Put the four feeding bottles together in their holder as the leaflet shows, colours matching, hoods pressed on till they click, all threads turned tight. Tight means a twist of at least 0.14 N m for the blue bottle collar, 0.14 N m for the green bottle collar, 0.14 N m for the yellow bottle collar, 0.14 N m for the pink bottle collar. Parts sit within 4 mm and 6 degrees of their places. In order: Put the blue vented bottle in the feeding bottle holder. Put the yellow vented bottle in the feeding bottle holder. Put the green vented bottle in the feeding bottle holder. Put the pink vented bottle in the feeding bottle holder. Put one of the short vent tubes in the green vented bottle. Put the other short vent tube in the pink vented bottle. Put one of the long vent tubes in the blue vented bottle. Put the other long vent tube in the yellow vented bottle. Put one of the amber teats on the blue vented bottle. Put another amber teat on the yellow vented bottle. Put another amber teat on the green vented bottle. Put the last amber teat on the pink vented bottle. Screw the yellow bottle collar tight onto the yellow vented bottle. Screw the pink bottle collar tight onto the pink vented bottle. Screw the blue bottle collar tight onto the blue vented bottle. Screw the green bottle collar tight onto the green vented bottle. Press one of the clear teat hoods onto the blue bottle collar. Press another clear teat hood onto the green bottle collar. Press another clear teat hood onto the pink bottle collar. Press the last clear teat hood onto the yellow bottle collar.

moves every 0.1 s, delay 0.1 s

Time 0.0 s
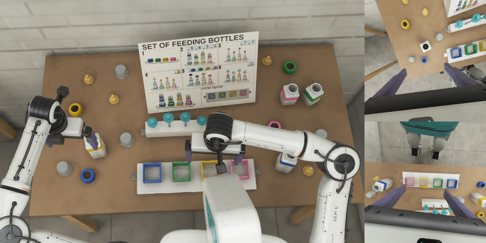C568 R519793336500600500400500505128e592738320 L413793347500600500600500495128e400733273

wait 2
L498500499500498500500
L496501497500496499500
L494502495500494499500
L491503493501492499500
L490504492501490498500
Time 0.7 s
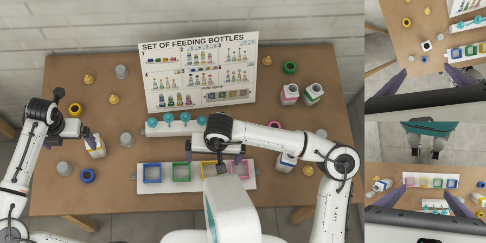C568 R519793336500600500400500505128e592738320 L411793346501600500600499501128e399734272

L489506490500488497500e493508488
L489508489500487497500e493509487
L490510488500485496500
L490513488499484495500
L492516488498483495500
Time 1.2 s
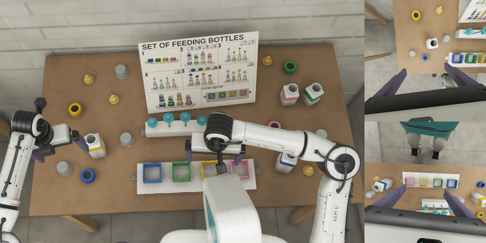C568 R519793336500600500400500505128e592738320 L406796341506600502598494521128e394740264

L496517489498483495500
L500519491498483494500e491524491
L504521492497483493500e490529494
L508522494496483493500e492527497
L513522497495484493500e493528501
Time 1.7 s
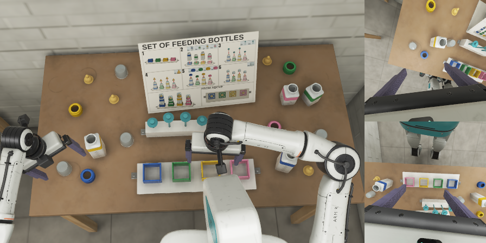C568 R519793336500600500400500505128e592738320 L404807335518598503582484555128e389753259

L518522500495486493500e494530506
L522521503495487494500e495530509
L526519505494488495500e497527513
L530516508494490495500e498523518
L532513509494491497500
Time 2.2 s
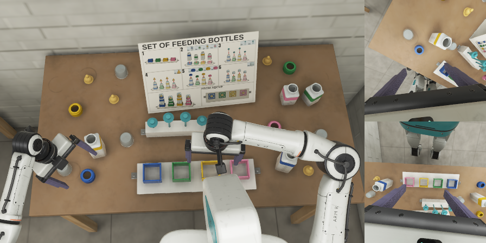C568 R519793336500600500400500505128e592737320 L415819335529596500561481577128e386768262

L533509510495492498500e501519523
Re500500500 L533507510495493500500e504513524
L533504510495494502500e504508527
L534500511496494503500e506504529
L530499510497494504500e507501527
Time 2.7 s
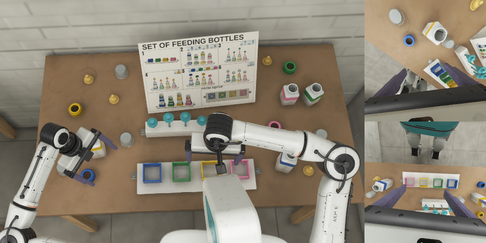C568 R519793336500600500400500505128e592738320 L431824340532595495549488586128e388777275

L527498508498495505500e507497525
L524495508499495507500e508494524
L520494507500495507500e508491523
Re499500500 L517494506500495507500e508488519
L514494505501495508500e509488518
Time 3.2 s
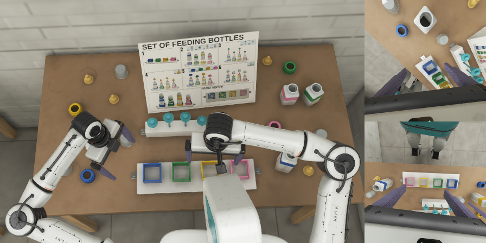C568 R519793336500600500400500505128e592737320 L447822345521598493540498592128e392775290

L511493505502496508500e508486514
L509494504502496507500e508487513
L507494504502496506500e507490511
L505494503502497505500e506488508
L503495502502497505500e505490506
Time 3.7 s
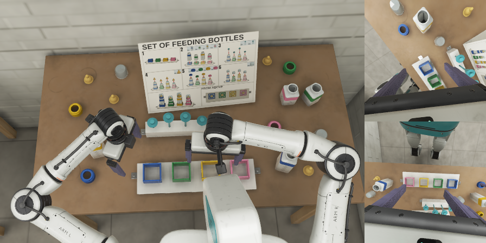C568 R519793336500600500400500505128e592737320 L453819348507600497531500595128e397768298

L502496502501497504500e504493505
L501497502501498503500e503493503
hold
hold
hold
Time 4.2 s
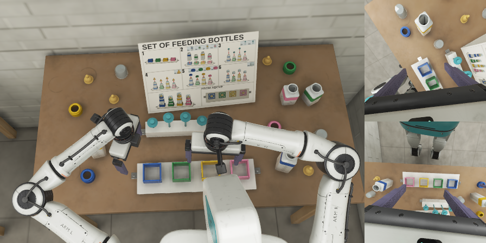C568 R519793336500600500400500505128e592738320 L454817349500600500527500596128e399764300

R514505510499505500460 L516500501500500499460
R529510520498512500460 L534500502500500498460
R541513528496519501460 L547500502499500497460
R546515532495525502500 L554500502498500495500
R547516533494530502460 L557501502498500494460
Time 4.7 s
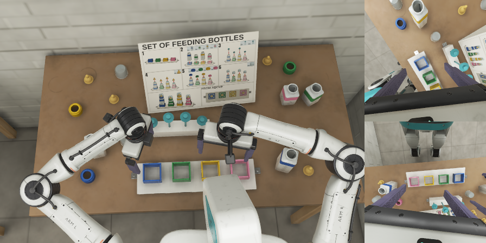C568 R530797343499600497403500522122e601741320 L467817349503600499527500596125e405763308

R547516533494533503477 L558501502498500493475e529496526
R546515533494535504500 L558500502498500492500e529496523
R545515533495536504500 L558499502499500492500e529499521
R543515533496537505500 L558500502498500492500e533500521
R541514533497537506500 L557500503498500492500
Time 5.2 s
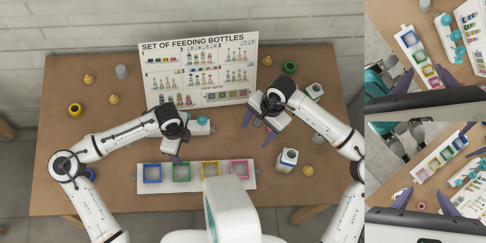C568 R554804360488599489430500572078e618750317 L496817351514599496527501596078e422761322

R541514533497537507500 L557500502498500491500
R541513534499537507500e521510489 L558500502498500491500
R542513535500537507500e520509488 L558500502499500491500
R543513536501537507500e518511489 L558499502499500491500
R544515537502537507500e516511490 L558499503498500492500
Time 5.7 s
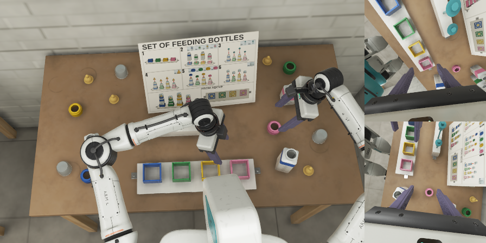C568 R580813381469595501503500600078e630757312 L532817352530595491528501596078e442763332

R546515538503536507500 L558500503498500492500
R548515539504535506500 L557500503499499492500
R549515539505533505500 L556500503499499493500
R548517538505530504500 L556502503499500494500
R546519536505526503500 L553505503500500494500e542505496
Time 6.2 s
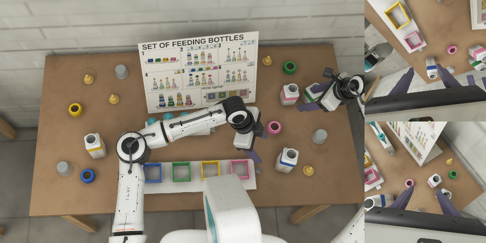C568 R606821402466590528566501575078e636764308 L564817353542590487527501596078e466767335

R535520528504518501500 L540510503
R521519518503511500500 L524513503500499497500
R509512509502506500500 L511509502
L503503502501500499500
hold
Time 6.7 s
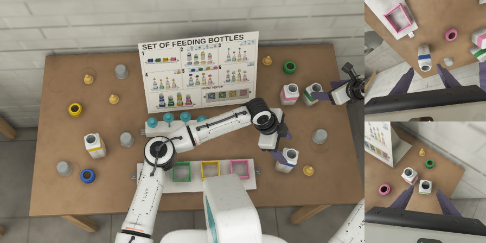C568 R623831415474587543586501551078e634770311 L583822354548587486527501596078e482771334

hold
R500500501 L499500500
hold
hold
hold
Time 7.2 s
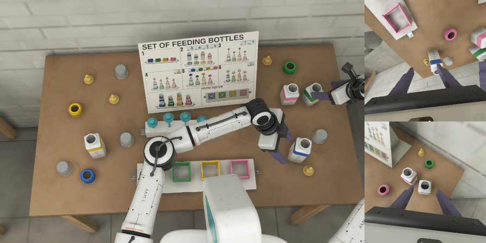C568 R623831415474587543586500551078e634770311 L583822354548587486527500596078e482771334

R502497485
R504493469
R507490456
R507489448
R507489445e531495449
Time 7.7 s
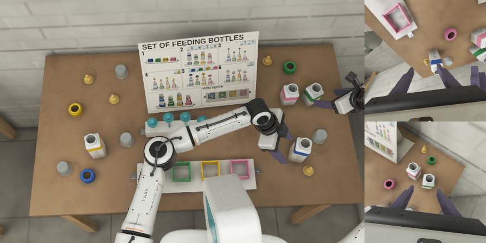C568 R624829403475586544586499551078e645767299 L583822354548587486527500596078e482771334

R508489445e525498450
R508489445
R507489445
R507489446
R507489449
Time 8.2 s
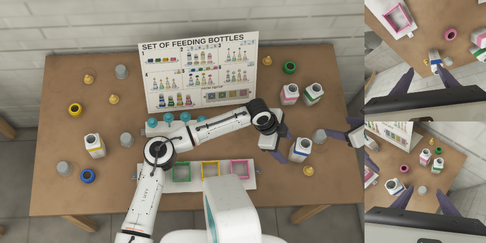C568 R628823376475586544586499551078e659769269 L583822354548587486527500596078e482771334

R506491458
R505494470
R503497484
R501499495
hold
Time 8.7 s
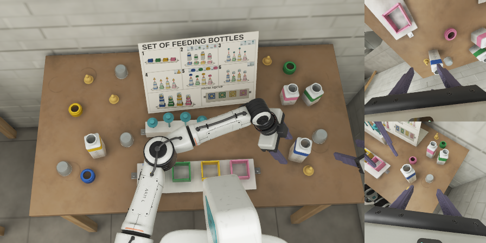C568 R631818354475586544586500551078e661774251 L583822354548587486527500596078e482771334

hold
B500500501
B502500510
B506500526
R499500501 B510500543
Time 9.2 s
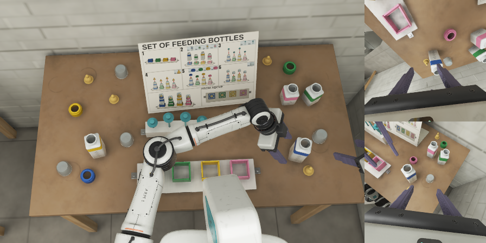C568 R630818355474586543585500552078e661774253 L582821355548587487526500597078e481771333

R498500502 L498501502 B513501555
B514501561
B513501560
R500500500 B511500552
B509500539
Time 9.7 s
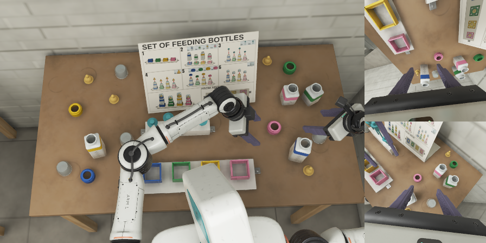C568 R604818381466587536573500568078e656774289 L557822371550587497506500600078e462771330

R501500499 B505500522
R502500499 L501500500
L502499499
hold
R500500500
